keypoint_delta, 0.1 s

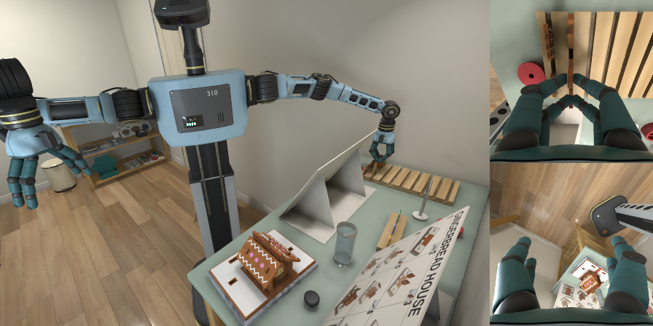R -435 243 440, 0 100 0, 27 0 96, 112, tips 19 -66 131, 19 66 131, -19 66 131, -19 -66 131. L 573 513 961, 0 100 0, 70 0 -71, 2, tips 19 8 131, 19 -10 132, -19 -5 130, -19 7 130. Base. Camera 606, -4 45 89, 100 8 0

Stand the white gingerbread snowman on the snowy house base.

R500500500500500500500500500t500500500i500500500 L500496500497501504503501498t500491496i500515492m500512494r500489494 B500500500
